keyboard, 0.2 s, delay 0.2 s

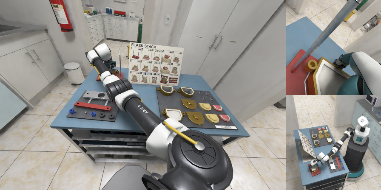R -221 419 683, 3 100 1, -7 -1 100, 83, tips 15 -4 125, 24 94 126, 7 95 126, -10 43 55, -22 41 51. Base. Head -51 38. Camera 1324, 8 69 72, 99 -11 0

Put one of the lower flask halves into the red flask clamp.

> f7 x15
